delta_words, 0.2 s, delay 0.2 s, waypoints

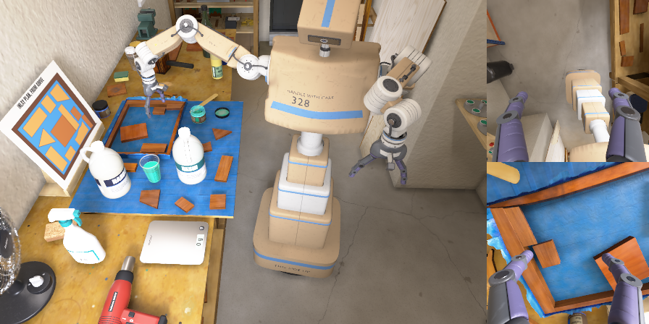R -442 973 1308, 0 100 0, -36 0 -93, 112, tips 0 -65 146, 0 64 147. L 383 772 669, 0 100 0, -98 0 22, 126, tips 0 75 146, 0 -74 147. Base. Camera 1056, -2 72 69, 100 3 0

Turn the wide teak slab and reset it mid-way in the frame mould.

R right 3 down 2 near 20 ccw 32 open 1t500500500i500500500 L right 0 tipaway 0 B500500500
